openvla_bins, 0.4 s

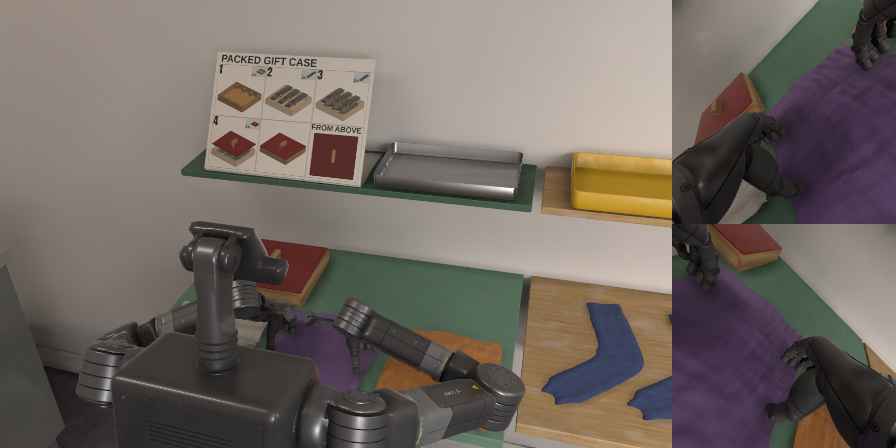R 57 306 1489, 5 86 51, 23 -51 83, 69, tips 15 3 124, 21 86 126, 4 88 125, -12 83 122, -28 85 109. L -132 278 1553, 5 86 51, -43 48 -76, 76, tips 15 -1 125, 21 -91 125, 4 -92 125, -13 -92 122, -28 -93 108. Base. Camera 1788, -5 -86 -50

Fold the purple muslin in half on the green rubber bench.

129 125 132 128 128 128 100 129 141 126 128 120 127 128 122 127 128 125 128 128 126 128 131 125 132 128 128 128 140 127 130 127 128 133 128 128 134 128 128 134 128 128 132 128 128 128 128
